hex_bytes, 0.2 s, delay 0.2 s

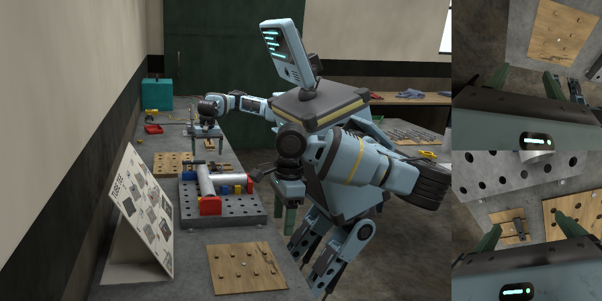R -66 532 1504, 1 100 0, -98 1 -18, 110. L 155 434 743, 0 100 0, -16 0 99, 69. Base. Camera 649, 1 33 95, 100 -4 0

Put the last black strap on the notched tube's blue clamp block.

6D475090E8067FB7EA0008008008008008008005F1800800800
